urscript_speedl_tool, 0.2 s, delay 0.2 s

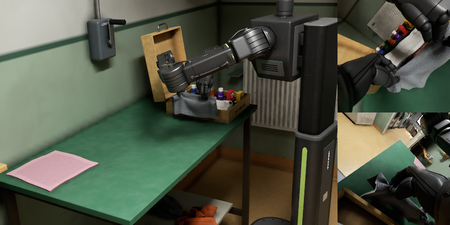R 149 582 1846, -1 100 0, -48 -1 -88, 5, tips 12 34 103, 19 52 105, 5 52 104, -9 36 47, -18 35 42. L 27 583 1912, -2 100 -3, -49 -4 -87, 5, tips 14 -31 104, 19 -50 105, 5 -48 105, -9 -36 47, -18 -35 43. Base. Camera 1532, -1 33 94, 100 4 0

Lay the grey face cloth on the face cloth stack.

speedl(in_tool([0.006, -0.091, 0.031, -0.12, -0.01, -0.01]), a=5) # right
rq_move(255) # right
set_thumb([0.000, 0.000, 0.000]) # right
set_index([0.000, 0.000, 0.000]) # right
set_middle([0.000, 0.000, 0.000]) # right
set_ring([0.000, 0.000, 0.000]) # right
set_little([0.000, 0.000, 0.000]) # right
speedl(in_tool([0.002, -0.097, 0.025, -0.20, -0.02, 0.00]), a=5) # left
rq_move(255) # left
set_thumb([0.000, 0.000, 0.000]) # left
set_index([0.000, 0.000, 0.000]) # left
set_middle([0.000, 0.000, 0.000]) # left
set_ring([0.000, 0.000, 0.000]) # left
set_little([0.000, 0.000, 0.000]) # left
set_base([0.000, 0.000, 0.00])
